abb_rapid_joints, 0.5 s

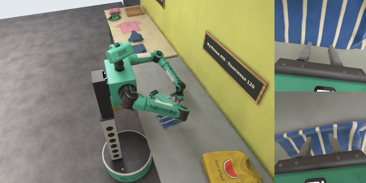R joints 69 18 -112 120 -128 79 104, 349 -12 873, 10 0 -100, -11 99 -1, 46. L joints 80 14 -112 81 90 -66 -105, 568 15 874, -10 -1 -100, -11 99 0, 46. Torso joints 759. Base. Camera -40 -1236 2297, 13 73 -68, 97 -23 -6
T_ROB_R: MoveAbsJ [68.8,17.9,-111.7,119.7,-127.9,79.3,104.4], vmax, fine, tool0;
T_ROB_R: g_MoveTo 46.3;
T_ROB_L: MoveAbsJ [80.3,13.6,-112.3,81.2,89.6,-65.7,-105.1], vmax, fine, tool0;
T_ROB_L: g_MoveTo 46.1;
Set_torso [759.2];
Set_base [0.0,0.0,0.0];

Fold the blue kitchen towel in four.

T_ROB_R: MoveAbsJ [67.1,17.8,-112.7,117.5,-129.8,77.9,103.7], vmax, fine, tool0;
T_ROB_L: MoveAbsJ [78.4,13.1,-112.7,79.5,88.5,-64.6,-105.6], vmax, fine, tool0;
